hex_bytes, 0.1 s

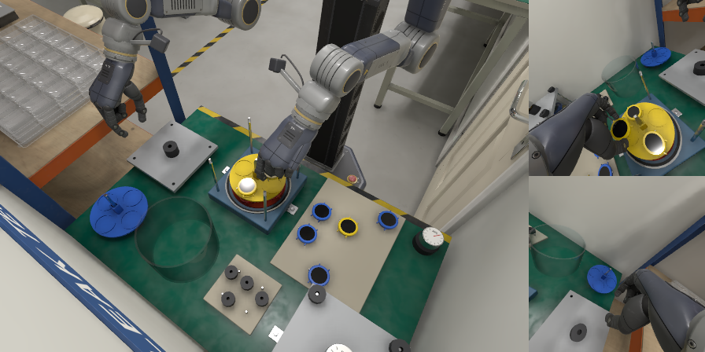R -296 517 471, 7 100 -5, -57 0 -82, 22, tips 15 21 125, 15 72 126, 6 44 74, -10 40 66, -21 40 59. L 7 558 381, -11 99 9, 65 0 76, 25, tips 15 -19 124, 15 -74 125, 6 -45 63, -10 -43 56, -22 -42 51. Base. Camera 691, -1 84 54, 100 2 0

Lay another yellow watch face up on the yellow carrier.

800800800800800800C6A8008008008008008008008008008008008008008008007E3800897800800800E50800800800800800800800800800800800800800800800800800800
